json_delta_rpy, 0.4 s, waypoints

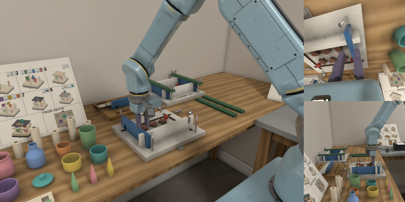R 505 189 894, -1 -1 -100, 0 100 -1, 21. Camera -42 525 1251, 75 -53 -39, -58 -82 -1

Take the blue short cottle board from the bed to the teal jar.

{"arm": {"position": {"x": 2.6, "y": -1.0, "z": -28.0}, "rotation": {"roll": 0.2, "pitch": -0.5, "yaw": 0.6}}}
